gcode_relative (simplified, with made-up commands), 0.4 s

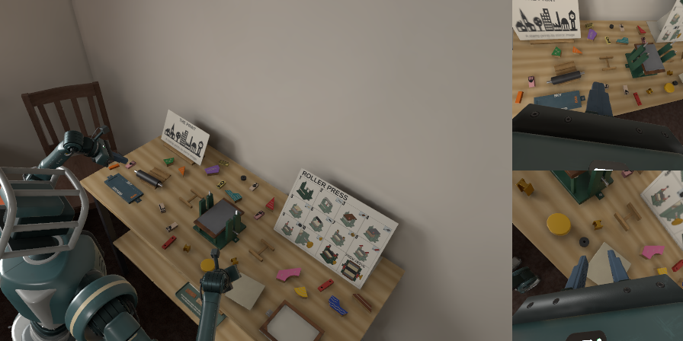R 435 -305 110, 56 25 -79, 78 -49 39, 37. L 451 274 279, 66 -25 -71, -36 -93 0, 0. Base. Camera -68 -786 1298, 57 44 -69, 65 -76 5

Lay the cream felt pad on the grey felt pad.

T1 G91 G1 X-28.3 Y-30.1 Z0.3 A-14.5 B-15.5 C10.6 S38.8
